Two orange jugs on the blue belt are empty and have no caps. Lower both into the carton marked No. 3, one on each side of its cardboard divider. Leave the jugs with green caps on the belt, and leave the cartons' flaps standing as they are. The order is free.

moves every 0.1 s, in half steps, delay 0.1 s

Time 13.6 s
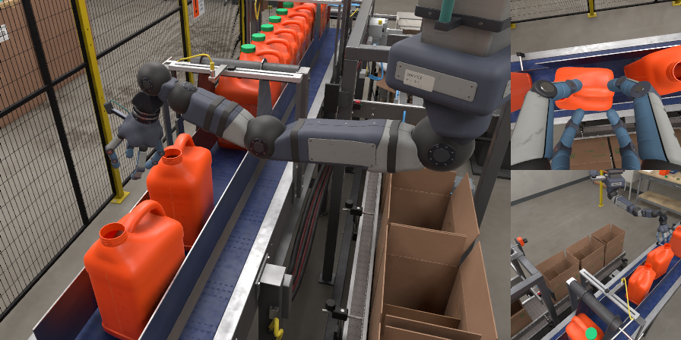C533 R423650487465593513588527539060t500461648i537498648m500537648r463498648e504617458

R504532495500502500500t500498500
R506530496500502500500
R507532499i500501500
R505530498499502502500i499501500m500499500r501501500
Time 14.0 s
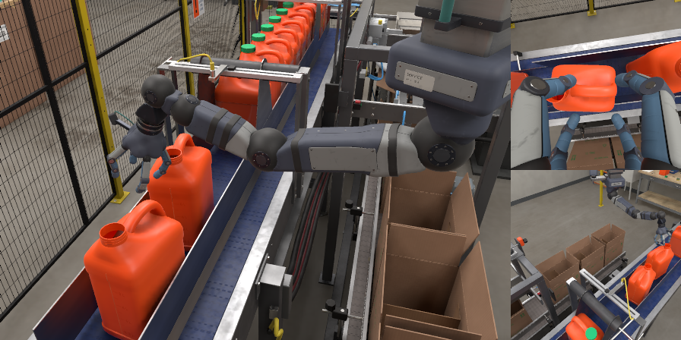C533 R425658487465593513588528537083t500450647i550499647m500550647r450499646e505624457

R504530495
R506532496500502500500
R505532498
R505528498498502499500
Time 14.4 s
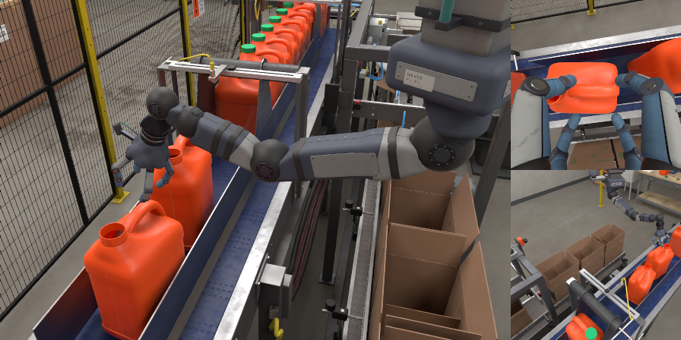C533 R426664486465593513589529536083t500451647i549500647m500549647r451500646e507631457

R504516497
hold
hold
R496520500
